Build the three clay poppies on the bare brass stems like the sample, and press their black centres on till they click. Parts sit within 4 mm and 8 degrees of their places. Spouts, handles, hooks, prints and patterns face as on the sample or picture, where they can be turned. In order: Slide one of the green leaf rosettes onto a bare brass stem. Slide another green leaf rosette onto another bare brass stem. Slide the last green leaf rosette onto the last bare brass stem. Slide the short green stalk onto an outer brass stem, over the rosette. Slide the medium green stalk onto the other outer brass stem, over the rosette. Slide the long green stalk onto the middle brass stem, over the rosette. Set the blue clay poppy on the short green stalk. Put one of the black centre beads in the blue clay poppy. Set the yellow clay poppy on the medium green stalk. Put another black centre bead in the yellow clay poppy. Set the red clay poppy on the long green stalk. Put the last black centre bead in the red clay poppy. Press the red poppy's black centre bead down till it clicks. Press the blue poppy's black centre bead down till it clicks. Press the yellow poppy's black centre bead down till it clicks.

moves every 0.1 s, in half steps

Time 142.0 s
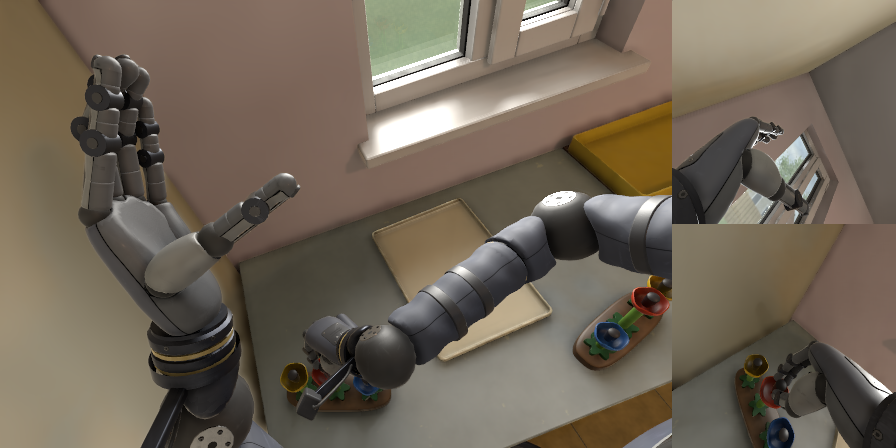C552 R469660304482598489438498579011t516532624i524557626m506558625r490543556l478542551e562613332 L474531299566440545575555462096t515512623i521394624m504394625r487393622l472396602e477642231

R499510499
R500508500
R501506501
R501502501
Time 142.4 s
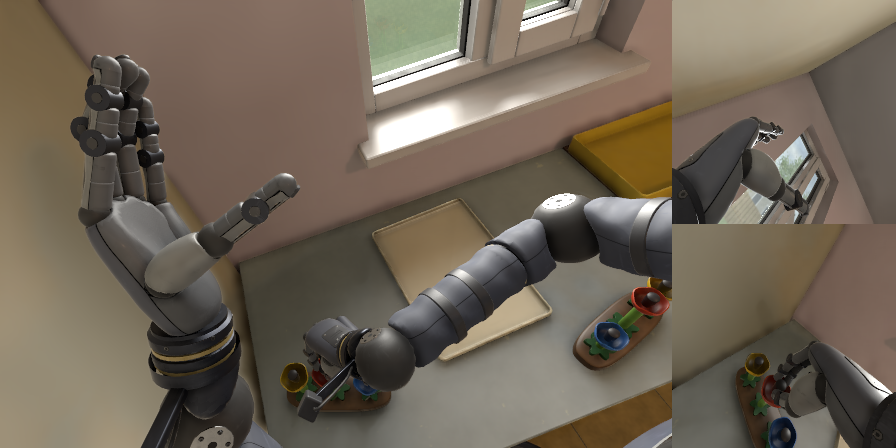C552 R468661304482598489438498578011t516532624i524557626m506558625r490543556l478542551e562614332 L474531299566440545575555462096t515512623i521394624m504394625r487393622l472396602e477642231

hold
hold
R500504500
R500508500e497498503
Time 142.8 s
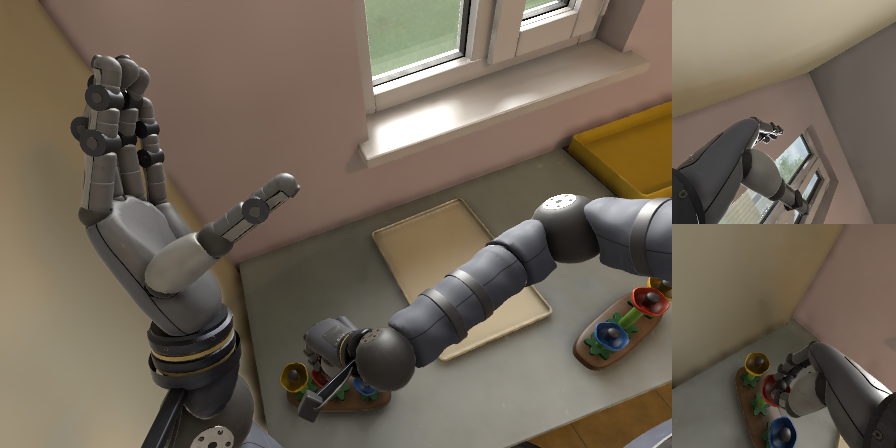C552 R469662304482598489438498579011t516532624i524557626m506558625r490543556l478542551e563614332 L474531299566440545575555462096t515512623i521394624m504394625r487393622l472396602e477642231

R500510500
R500510500t500509498i499494498m500496499
Rt500503499i500498499m500499499
Rt500499500i500501500m500501500
